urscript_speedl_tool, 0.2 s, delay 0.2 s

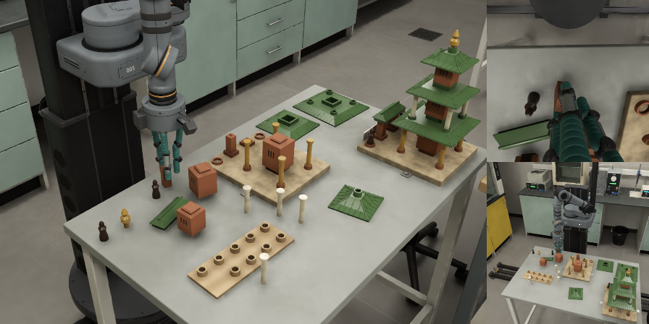R -181 811 1147, 0 100 0, 1 0 100, 24. Camera 856, 0 57 82, 100 0 0

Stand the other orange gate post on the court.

speedl(in_tool([-0.051, 0.042, -0.102, 0.00, 0.01, -0.04]), a=5)
rq_move(215)
